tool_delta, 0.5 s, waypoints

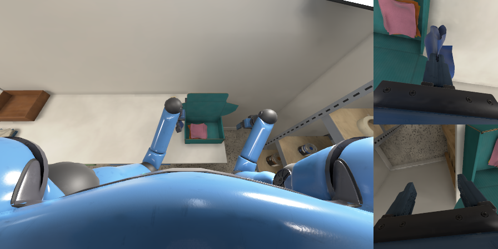R 372 715 347, -1 97 24, -100 0 -1, 80. L -56 664 370, 0 97 23, -100 1 0, 3. Base. Head 0 63. Camera 916, 0 89 46, 100 0 0

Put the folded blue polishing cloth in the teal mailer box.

R500500500 L503499561495522500497 B500500500
